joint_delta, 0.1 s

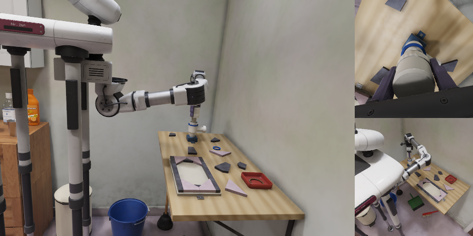R joints 21 101 -82 92 -79 98 -58, 723 231 170, 0 -1 -100, 77 64 -1, 58. Torso joints 662. Base. Camera 233 -1011 463, 29 93 -24, 96 -27 9

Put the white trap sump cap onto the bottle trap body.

R502483491511483490419490 B500500500
